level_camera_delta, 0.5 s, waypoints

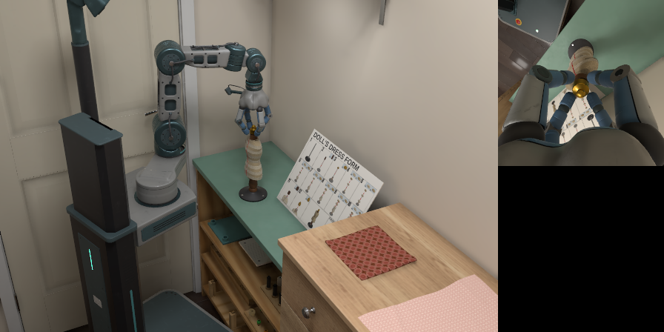R 21 1018 2015, 0 100 0, 90 0 43, 36, tips 0 -27 157, 27 0 157, 0 28 157, -27 0 157. Base. Camera 1300, 0 50 86, 100 0 0

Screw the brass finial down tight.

R500500501500380500501t500500500i500500500m500501500r500500500 B500500500
